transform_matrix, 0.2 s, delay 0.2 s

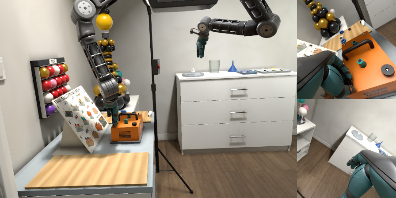R 370 -139 394, 0 0 -100, 100 -1 0, 96, tips 15 -12 123, 21 106 124, 4 106 125, -13 107 122. L -112 362 109, -1 0 -100, -98 -22 1, 15, tips 16 -30 124, 24 -58 125, 6 -62 125, -10 -43 56. Base. Camera -1239 100 476, 97 7 -22, 6 -100 -6
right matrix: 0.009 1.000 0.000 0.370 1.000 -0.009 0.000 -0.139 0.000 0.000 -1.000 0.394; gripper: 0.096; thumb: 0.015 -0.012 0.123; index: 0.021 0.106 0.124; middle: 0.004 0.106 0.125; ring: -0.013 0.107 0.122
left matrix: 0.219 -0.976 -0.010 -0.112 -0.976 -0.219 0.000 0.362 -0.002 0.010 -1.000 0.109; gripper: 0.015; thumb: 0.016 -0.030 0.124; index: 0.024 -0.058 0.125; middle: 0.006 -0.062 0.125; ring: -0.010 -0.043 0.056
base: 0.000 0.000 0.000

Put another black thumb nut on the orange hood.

right matrix: 0.009 1.000 -0.001 0.370 1.000 -0.009 0.000 -0.139 0.000 -0.001 -1.000 0.394
left matrix: -0.620 -0.785 -0.009 -0.112 -0.785 0.620 -0.002 0.364 0.007 0.006 -1.000 0.108; gripper: 0.000; thumb: 0.014 -0.044 0.120; index: 0.023 -0.053 0.123; middle: 0.006 -0.056 0.123; ring: -0.010 -0.042 0.056
